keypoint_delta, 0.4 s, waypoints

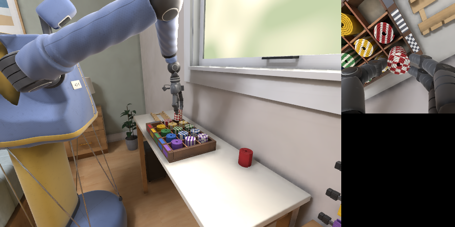R 36 302 998, 7 100 0, 25 -2 97, 44, tips 0 -34 176, 15 33 178, -15 32 178. Base. Camera 434, -1 31 95, 100 3 0

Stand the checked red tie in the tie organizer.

R501541500502500517495499489t500512497i500490498m500491498 B500500500
